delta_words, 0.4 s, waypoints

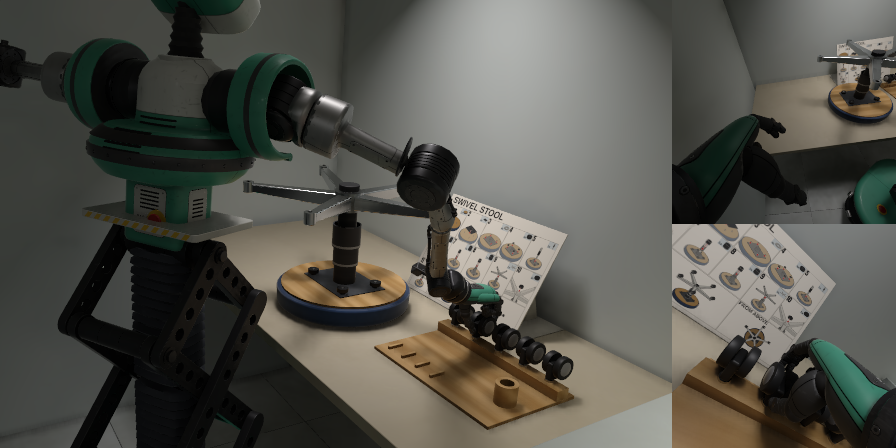R 383 689 1535, 31 93 20, 79 -37 50, 46, tips 15 15 125, 24 75 125, 7 76 125, -10 40 61, -21 40 55. L -582 387 1947, 33 88 -35, -71 -1 -70, 93, tips 15 7 124, 24 -101 125, 6 -101 125, -10 -40 66, -21 -39 59. Base. Camera 761, 2 29 96, 100 -5 0

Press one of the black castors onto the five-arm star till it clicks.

R right 1 up 6 tipaway 0 close 15t506552479i498474492m499473490r500501496l500500497 L right 1 open 1t500500500i500500499m500499499r500500500l500500500 B500500500
